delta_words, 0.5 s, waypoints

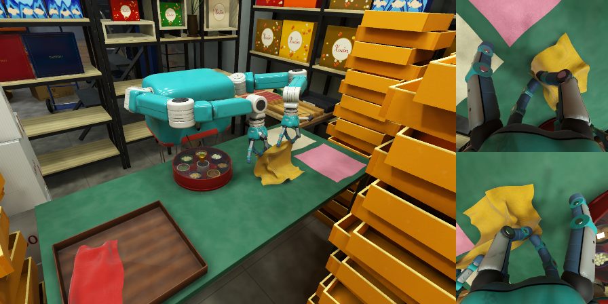R 149 538 874, 14 98 -13, -78 19 59, 0, tips 0 -9 122, 75 0 122, 0 3 118, -75 0 122. L 307 537 999, 9 99 -11, 63 -14 -76, 0, tips 0 18 121, 76 0 122, 0 7 117, -79 0 121. Base. Camera 648, 2 52 85, 100 -4 0

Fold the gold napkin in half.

R left 18 down 33 away 27 tipaway 3 ccw 4 tipleft 5t500523483i500500500m500475477r500500500 L left 18 down 32 away 28 tipaway 2 ccw 1 tipleft 2t500478486i500500500m500522478r500500500 B500500500
